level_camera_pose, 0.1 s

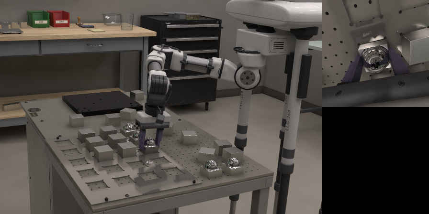R -18 593 1493, -10 99 3, -89 -8 -46, 51. Base. Camera 619, 1 29 96, 100 -4 0
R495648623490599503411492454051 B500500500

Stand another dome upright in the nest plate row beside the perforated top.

R496649623493600501411495454041
